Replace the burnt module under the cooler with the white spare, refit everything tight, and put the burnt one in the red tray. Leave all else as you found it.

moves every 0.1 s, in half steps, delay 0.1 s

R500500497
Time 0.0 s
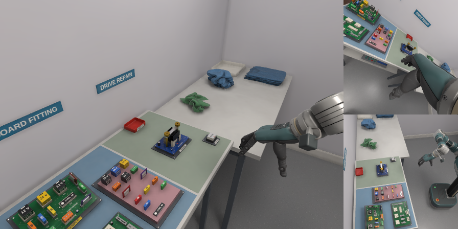C532 R563609355500600500427500568096t515488623i521606624m504606625r487607622l472604602e646584386

R500498497
R500492497e500494500
R500484497e500486500
R501476496e499478501
R501470496e499472501
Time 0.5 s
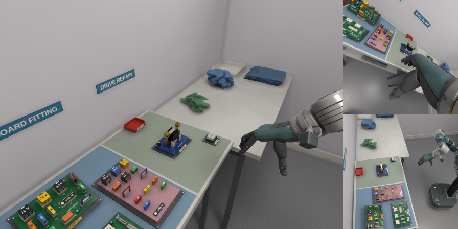C532 R563608356500600500427500568096t515488623i521606624m504606625r487607622l472604602e646582386

R500462497e499464501
R500456497e500458500
R500450497e499454499
R500444497e499452496
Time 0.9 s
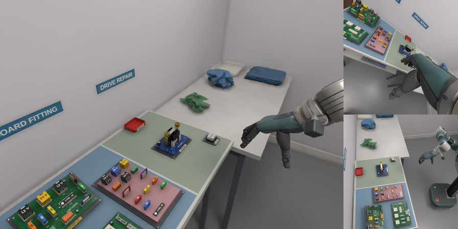C532 R563600356500600500427500568096t515488623i521606624m504606625r487607622l472604602e646575386

R500448497e499454499
R501450496e499454499
R501456496e497456500
R500454497e499456501
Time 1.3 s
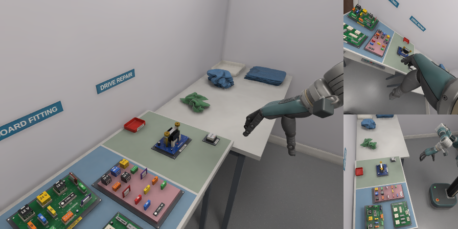C532 R563590356500600500427500568096t515488623i521606624m504606625r487607622l472604602e646565386

R500456497e499456501
R500454497e499456501
R501454496e499456499
R501456496e499458499
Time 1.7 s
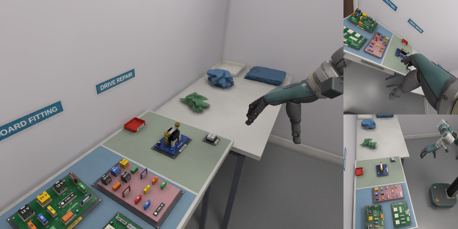C532 R563580356500600500427500568096t515488623i521606624m504606625r487607622l472604602e646556386

R499458496e499460499
R499460496e497460500
R500456497e497458500
R501456496e499458501
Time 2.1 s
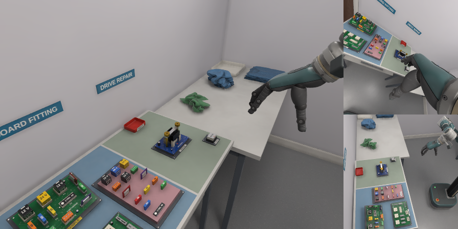C532 R563572356500600500427500568096t515488623i521606624m504606625r487607622l472604602e646547385

R501456496e499458501
R500454497e500456500
R500454497e500456500
R500456497e499458501
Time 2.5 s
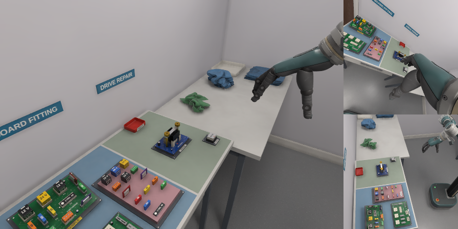C532 R563562355500600500427500568096t515488623i521606624m504606625r487607622l472604602e646538385

R501456496e499458501
R500456497e499458501
R501454496e500456500
R501454496e499456499
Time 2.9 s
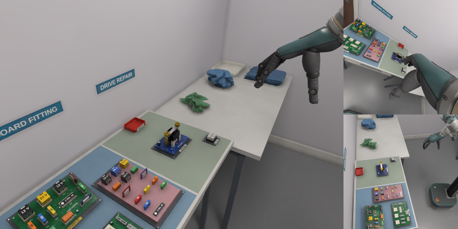C532 R563553356500600500427500568096t515488623i521606624m504606625r487607622l472604602e646529386

R501456496e499458499
R500458497e497460500
R499458496e497460500
R499456496e497458500
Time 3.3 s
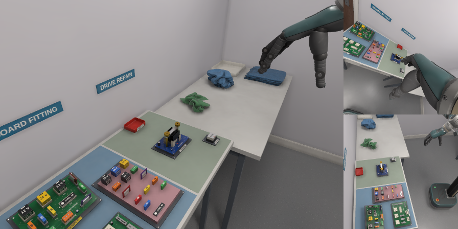C532 R563544356500600500427500568096t515488623i521606624m504606625r487607622l472604602e646520386

R500456494e499458501
R501454496e499456501
R501454496e500456500
R500456497e500458500
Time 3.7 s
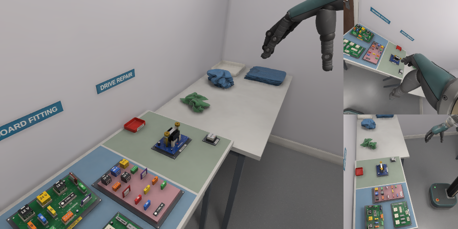C532 R563535355500600500427500568096t515488623i521606624m504606625r487607622l472604602e646511386

R500458497e500460500
R500458497e499460501
R501460496e499460501
R501466496e497462503
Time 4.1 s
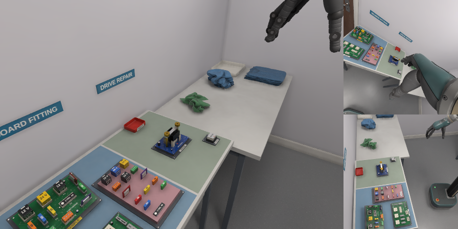C532 R563527356500600500427500568096t515488623i521606624m504606625r487607622l472604602e646502386

R501472496e499468504
R499480496e497478503
R499488496
hold
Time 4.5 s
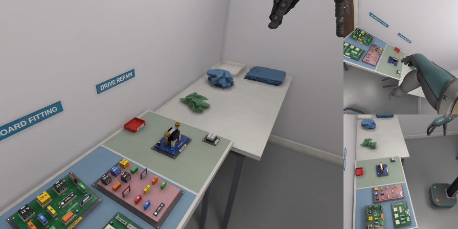C532 R563521356500600500427500568096t515488623i521606624m504606625r487607622l472604602e646495386

hold
R501496496
hold
hold
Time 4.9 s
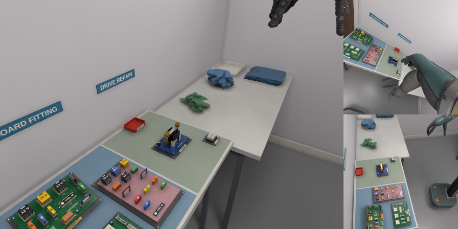C532 R563520356500600500427500568096t515488623i521606624m504606625r487607622l472604602e646495386

B501500501
B504498506
B509495516
B515491527
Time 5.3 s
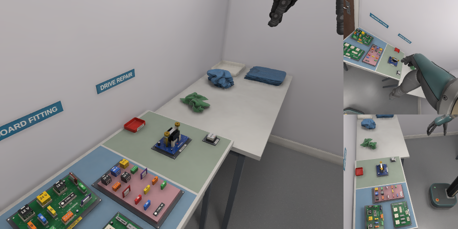C532 R562520355500600500426500567096t515488623i521606624m504606625r487607622l472604602e646495386

B521487537
B527484546
B532482555
B537480563
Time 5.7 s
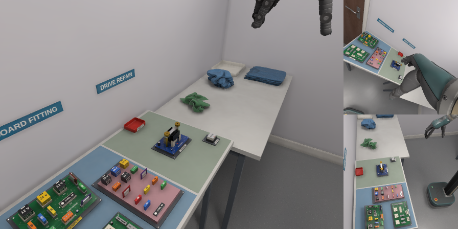C532 R552520352500600500419500559096t515488623i521606624m504606625r487607622l472604602e634495392

B540478569
B544476575
B547475579
B549474583
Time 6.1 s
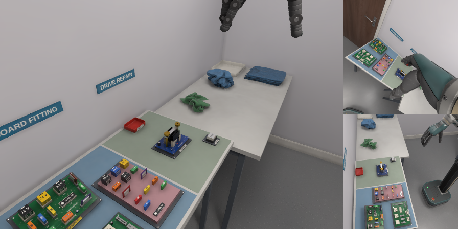C532 R535520345500600500409500541096t515488623i521606624m504606625r487607622l472604602e609495399

B550474585
B550474586
B550474586
B549475584
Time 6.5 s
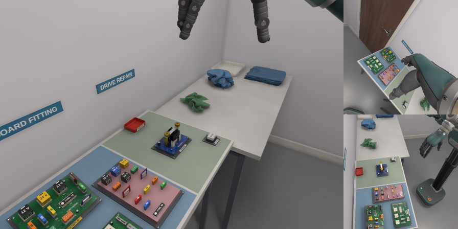C532 R517520331500600500402500518096t515488623i521606624m504606625r487607622l472604602e576495401

B548475580
B545476576
B541478570
B537480564
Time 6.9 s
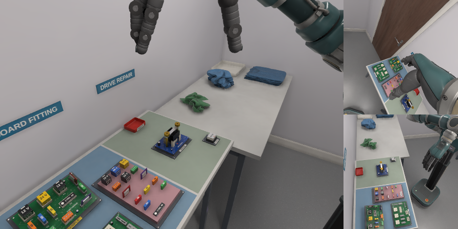C532 R504520314500600500400500495096t515488623i521606624m504606625r487607622l472604602e544494396

B532482556
B527484548
B522487539
B517490529
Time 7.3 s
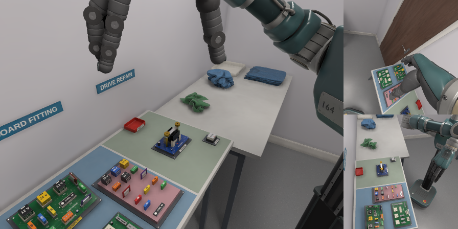C532 R497520301500600500402500480096t515488623i521606624m504606625r487607622l472604602e523494388

B511494519
hold
hold
hold
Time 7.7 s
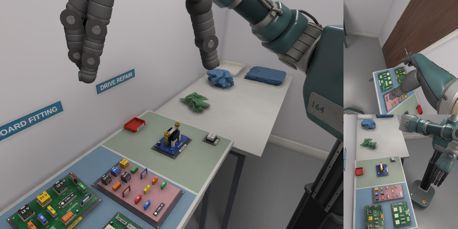C532 R495520297500600500403500476096t515488623i521606624m504606625r487607622l472604602e516494384

hold
hold
hold
hold
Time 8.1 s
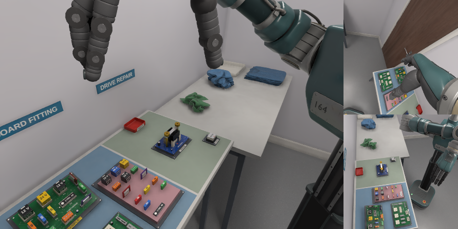C532 R496520297500600500403500476096t515488623i521606624m504606625r487607622l472604602e516494384

hold
hold
hold
hold
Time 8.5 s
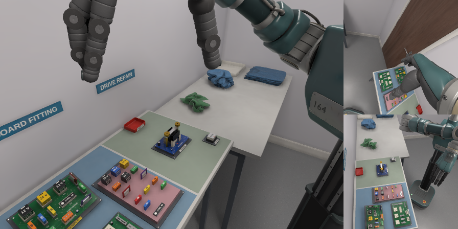C532 R496520297500600500403500476096t515488623i521606624m504606625r487607622l472604602e516495384

hold
Ri501500500r500494501l500499500
Ri502500500m501500500r500467498l502482507
Rm502500500r502439474l505451500
Rm502500500r502446453l507438474
Ri501500500r504472453l505458452
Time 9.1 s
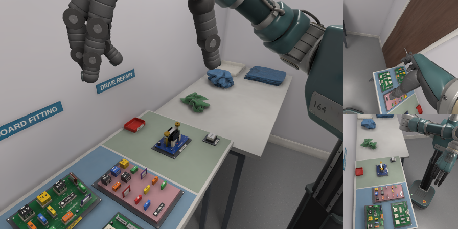C532 R496520297500600500403500476096t515488623i523605624m505606625r486567617l473580609e516495384

Rl503486463
Rl500502483
Rl500501496
Rr500500498l500501497
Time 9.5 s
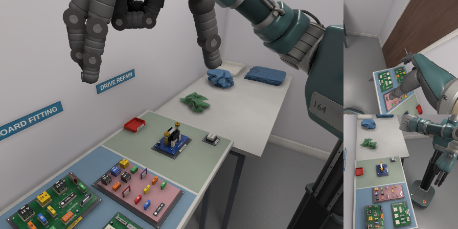C532 R496520297500600500403500476096t515488623i524605624m506606625r490539570l478539563e516494384

R506502494499500499500r500501496l501500498
R509506489496500496500r500501497
R511512480492498491500
R514518475487498487500
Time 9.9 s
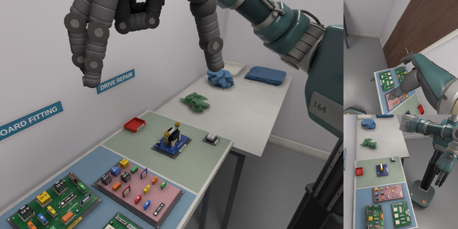C532 R497521296502600498403501476096t515488623i524605624m506606625r490540566l479539560e516495384

R520522469483498483500
R526524461479498479500
R531526455475498472500
R536526451470498467500
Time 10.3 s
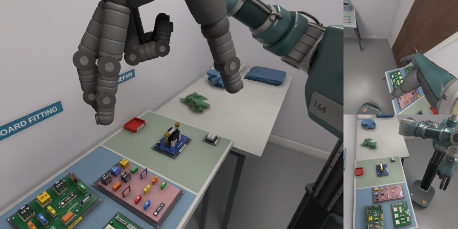C532 R501525289515598486404511473096t515488623i524605624m506606625r490540566l479539560e513500383

R540524447469500463500
R544522445466500457500
R547516442462502450500
R548508444461506443500
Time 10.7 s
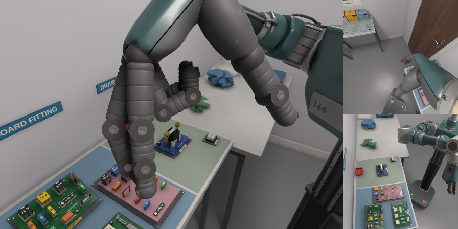C532 R510530277541584465410531468096t515488623i524605624m506606625r490540566l479539560e509510381

R548498444461508438500
R546488447459510430500
R537478452458512423500
R524468462458514418500
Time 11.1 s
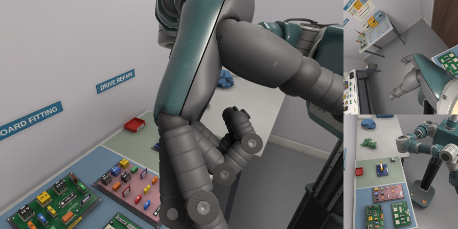C532 R520527265569544442429558461096t515488623i524605624m506606625r490540566l479539560e505525379

R510460470460516411500
R492454480461518404500
R469452491461518398500
R445456504461518392500
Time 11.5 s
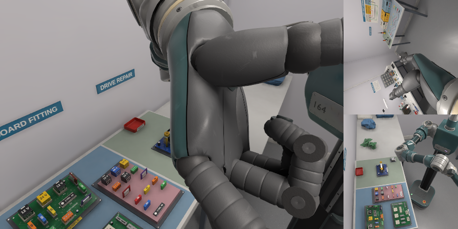C532 R520516260568479430470579447096t515488623i524605624m506606625r490540566l479539560e504545378

R418468516464518387500
R395484530464518381500
R374504546464518378500
R364524559460518380500e555618502
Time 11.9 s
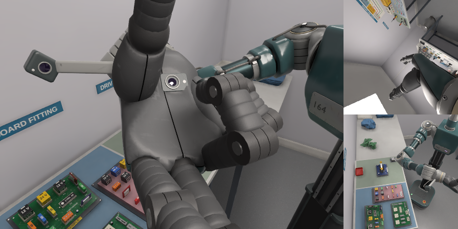C532 R500508264517424437524565428096t515488623i524605624m506606625r490540566l479539560e509568379

R382518569453520395500e561608490
R427486575445528425500e561590479
R467454586442536450500e555568471
R484444606441540460500e555558465
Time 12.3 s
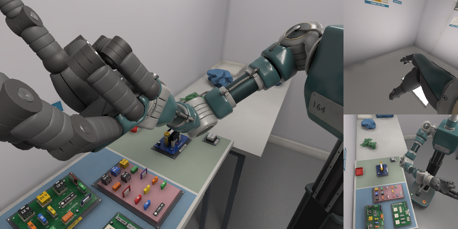C532 R476507280455416469538513409096t515488623i524605624m506606625r490540566l479539560e519588379

R484454629438540460500e558556465
R484470648435542460500e561552462
R489490668431542461500e565550461
R496512681430542460500e567546462
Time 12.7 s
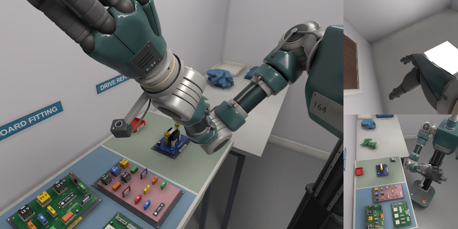C532 R470501309430431519509465407096t515488623i524605624m506606625r490540566l479539560e530599374

R505534690428542459500e567540465
R507560695425544459500e561534471
R500594699424546457500e554530481
R493624698422548459500e545526495
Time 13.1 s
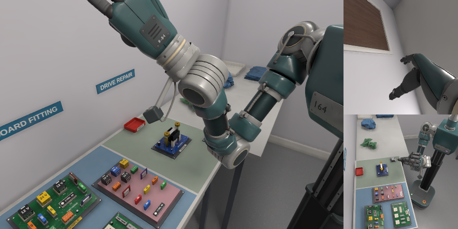C532 R469513350427477565469427439096t515488623i524605624m506606625r490540566l479539560e543608369

R492656697420548461500e540524509
R488690689415544463500e538528527
R485714675414538467500e538530547
R493718658415536474500e535528558
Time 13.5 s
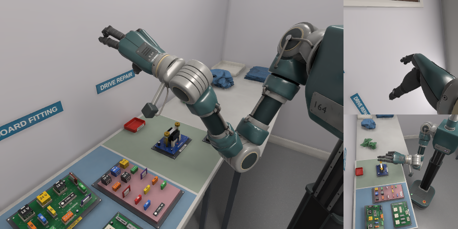C532 R466550390451538579437422499096t515488623i524605624m506606625r490540566l479539560e552614371

R515704649422540481500e536526562
R537684637428544487500e535522561
R556660628434548493500e535516558
R569640618441552494500e534514557
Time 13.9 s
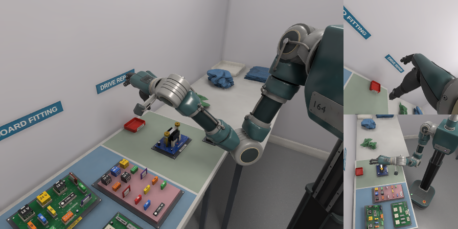C532 R471593419478580555436445554096t515488623i524605624m506606625r490540566l479539560e561620384

R577620607448552495500e531510554
R580602595456552498500e531508551
R580584584462552501500e529504547
R577568573467550501500e527502544
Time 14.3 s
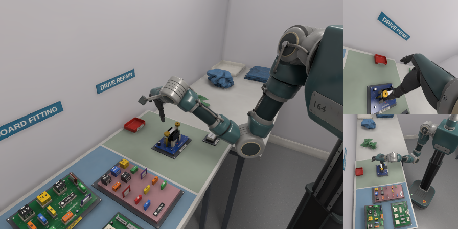C532 R486618440495596528462473588096t515488623i524605624m506606625r490540566l479539560e568622395

R573552563473546501500e524500541
R566542553476540501500e521500535
R561534544482536501500e520498531
R554526537484532501500e515498527
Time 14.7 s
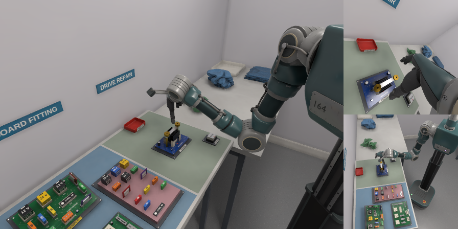C532 R501629452500600509492491599096t515488623i524605624m506606625r490540566l479539560e574623403

R544518530489526500500e513498524
R534512523492522500500e510498518
R525508514494516500500e507498513
R517504509e506500509
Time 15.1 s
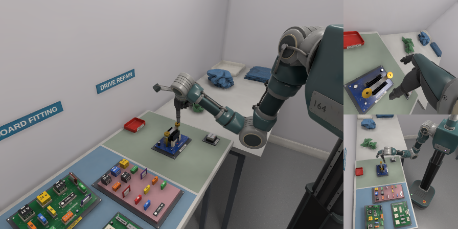C532 R509633458500600501510499599096t515488623i524605624m506606625r490540566l479539560e577622407

R508500503500504500500e501500504
Re500500503
R501498496500500500500
hold
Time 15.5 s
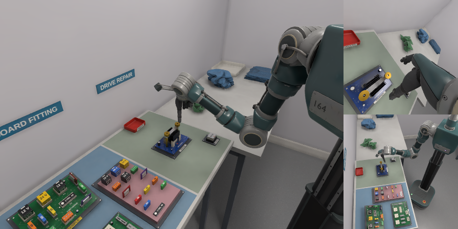C532 R510634458500600500513500599096t515488623i524605624m506606625r490540566l479539560e578622408

hold
R503498500
R500504500t500504501i500492501m500496500
R494516503t500510501i500487501m500490500
R487530504500510500500t500511501i500486500m500488500
R486544506501532501500t500513500i500489500m500488500
